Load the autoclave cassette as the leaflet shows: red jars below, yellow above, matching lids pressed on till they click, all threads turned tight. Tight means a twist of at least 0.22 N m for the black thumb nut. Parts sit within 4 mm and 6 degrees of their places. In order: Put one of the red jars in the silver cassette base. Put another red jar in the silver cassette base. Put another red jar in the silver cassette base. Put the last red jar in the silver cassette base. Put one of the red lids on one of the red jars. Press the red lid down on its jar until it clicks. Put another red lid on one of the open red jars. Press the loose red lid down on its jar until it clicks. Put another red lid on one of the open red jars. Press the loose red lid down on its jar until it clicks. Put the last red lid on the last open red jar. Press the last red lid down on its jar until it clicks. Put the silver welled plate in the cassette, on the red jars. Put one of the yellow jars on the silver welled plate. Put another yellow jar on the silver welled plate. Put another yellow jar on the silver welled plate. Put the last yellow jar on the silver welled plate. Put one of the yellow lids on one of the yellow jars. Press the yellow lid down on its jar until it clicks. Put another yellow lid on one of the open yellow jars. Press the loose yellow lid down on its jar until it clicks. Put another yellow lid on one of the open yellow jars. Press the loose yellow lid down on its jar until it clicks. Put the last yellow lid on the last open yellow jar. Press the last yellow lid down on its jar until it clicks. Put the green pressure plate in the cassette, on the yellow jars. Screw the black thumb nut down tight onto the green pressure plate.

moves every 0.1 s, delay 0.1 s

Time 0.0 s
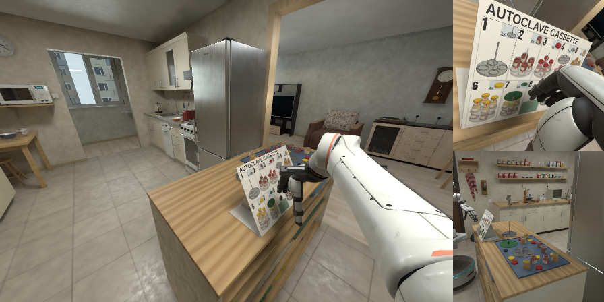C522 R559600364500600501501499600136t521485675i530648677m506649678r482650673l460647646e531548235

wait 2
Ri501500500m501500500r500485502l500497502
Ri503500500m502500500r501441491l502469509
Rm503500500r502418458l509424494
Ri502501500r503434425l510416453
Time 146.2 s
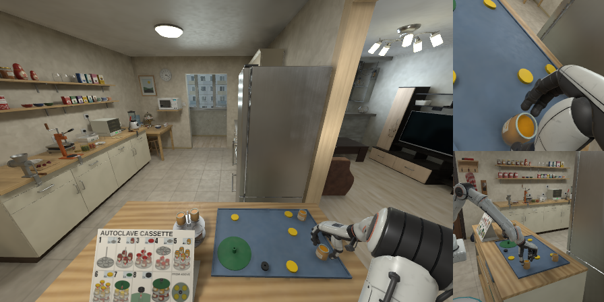C522 R626691385500600501463499593059t521526676i534606678m509607678r486557594l470555584e582568298

R499503499
Rt500504500i500495500m500495500
Rt500499500i500496500m500495500
Rt500499500i499500500m501500500
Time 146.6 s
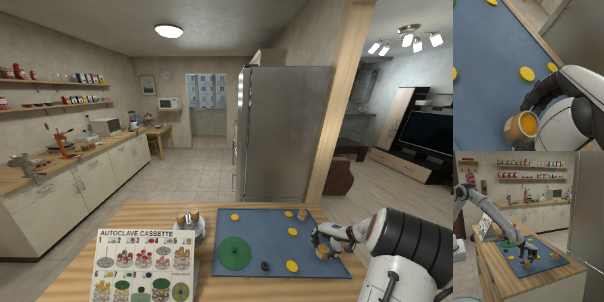C522 R626693385501600501463499593049t521531677i534601678m509601678r486557594l470555584e583568299

Rt501509499i499497500m500497499r500500499l500500499
R499498499t502520496i499493498m500494497r500500496l500500496
R498491499t502526494i499488497m499490496r500500496l501501496
R495481500r500500496l501501496
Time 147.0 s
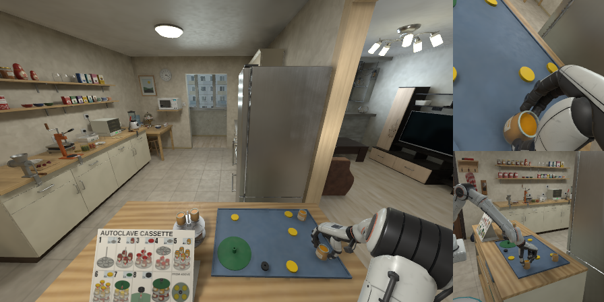C522 R626692385501600501463499593046t521533676i534600678m509600677r486557591l470556582e583568299

R486467501500497500500i498487497m500488497r500500496l501501496
R475459501500494500500m500488497r500501496
R464461503500492500500r500501496l500501497
R456468504499490500500t503524494r500501496l500501497
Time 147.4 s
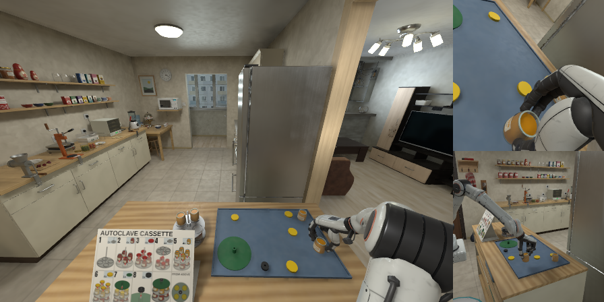C522 R619679386501600502457499590045t521533676i533599678m509600677r486558586l470557577e577563295

R450476504499488501500
R448480504500488501500r499501497l500501497
R446485505500488501500
R445488505500487501500r499502498l500501498
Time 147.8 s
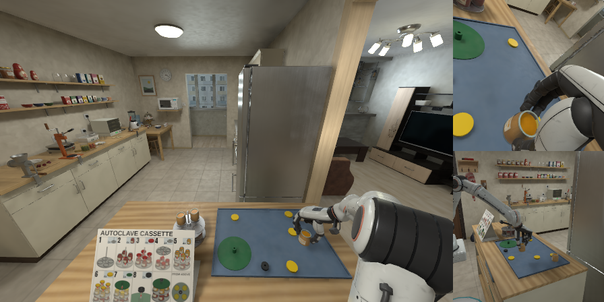C522 R597669388501600501443499582045t521533676i533600678m509600677r486558581l469558573e566556292

R445491505500487501500
R445492505500487501500
R444494505500487501500t502524494r500502499
R446495504500487501500
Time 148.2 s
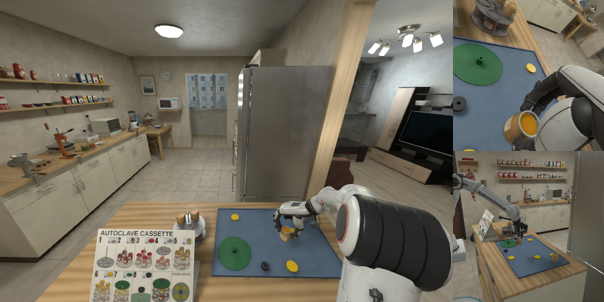C522 R574666391501600501428500569045t521533676i533600678m509600677r486560580l469559572e558554291

R446497504500487501500
R445498505500488501500
R445498505500488501500
R445498505500487502500
